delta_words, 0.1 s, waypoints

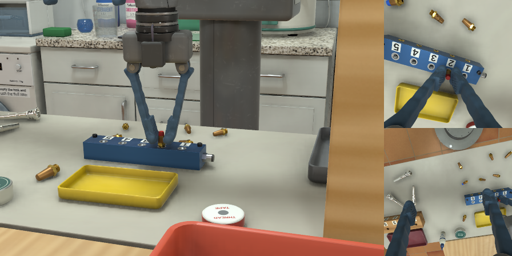R -196 48 952, 0 100 0, 95 0 -31, 124. L -52 249 770, 1 100 0, 99 -1 -14, 8. Camera 300, 0 30 95, 100 1 0

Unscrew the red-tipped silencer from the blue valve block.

R right 0 L right 0 ccw 50 close 8
